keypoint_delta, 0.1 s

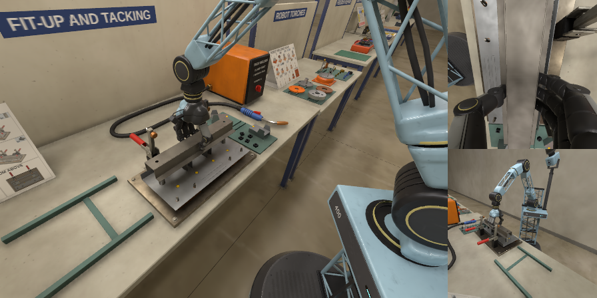R -84 486 620, 1 100 0, -75 1 66, 46, tips 0 -37 176, 30 32 178, 0 32 179, -30 32 178. Base. Camera 1433, 3 64 77, 100 -5 0

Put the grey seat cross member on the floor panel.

R501507503489500509512500490t500525492i500485496m500484496r500485496 B500500500
